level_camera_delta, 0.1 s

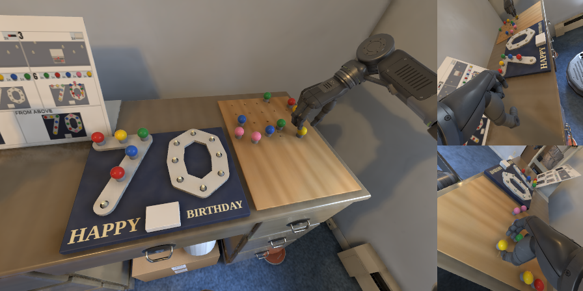R 297 351 414, 0 100 0, -97 0 -24, 36, tips 15 21 125, 23 72 125, 7 72 125, -10 40 66, -22 39 59. L -408 257 118, 0 100 0, -74 0 -68, 32, tips 16 -15 108, 16 -79 109, 6 -44 74, -10 -40 66, -21 -39 59. Base. Head -15 33. Camera 410, 6 75 66, 100 -8 0

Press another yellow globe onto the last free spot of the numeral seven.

R499516500500500500489t500506500i500495500m500495500r500500500l500500499 L500500500500500500501t500500501i500499500m500500500r500500500l500500500 B500500500 E500500
